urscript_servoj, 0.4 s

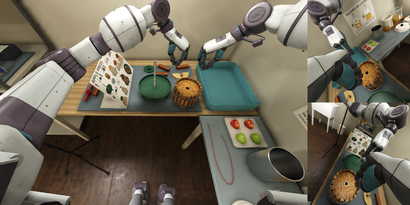R joints 118 54 -116 97 129 -52 -58, 665 -216 323, 0 -1 -100, 12 99 0, 0, tips 20 50 153, 30 65 155, 6 64 154. L joints 82 25 -64 87 95 -77 -41, 684 -57 321, 0 1 -100, 13 99 1, 0, tips 21 -49 152, 30 -65 155, 6 -64 154. Torso joints 546. Base. Head 6 56. Camera 127 8 733, 56 6 -83, 11 -99 0
servoj([2.0610, 0.9486, -2.0301, 1.6991, 2.2524, -0.9019, -1.0052]) # right
rq_move(255) # right
set_thumb([0.020, 0.050, 0.153]) # right
set_index([0.030, 0.065, 0.155]) # right
set_middle([0.006, 0.064, 0.154]) # right
servoj([1.4317, 0.4396, -1.1239, 1.5188, 1.6521, -1.3522, -0.7241]) # left
rq_move(255) # left
set_thumb([0.021, -0.049, 0.152]) # left
set_index([0.030, -0.065, 0.155]) # left
set_middle([0.006, -0.064, 0.154]) # left
set_torso([0.546])
set_base([0.000, 0.000, 0.0000])
set_head([0.1054, 0.9779])

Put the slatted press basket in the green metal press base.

servoj([1.8950, 0.8600, -1.9695, 1.4817, 2.3479, -1.0936, -1.4473]) # right
rq_move(181) # right
set_thumb([0.021, 0.029, 0.153]) # right
set_index([0.030, 0.086, 0.155]) # right
set_middle([0.006, 0.084, 0.154]) # right
servoj([1.3309, 0.4874, -1.1900, 1.6990, 1.3689, -1.1448, -0.3056]) # left
rq_move(181) # left
set_thumb([0.021, -0.030, 0.153]) # left
set_index([0.031, -0.085, 0.155]) # left
set_middle([0.006, -0.085, 0.154]) # left
set_torso([0.545])
set_base([0.000, 0.000, -0.0002])
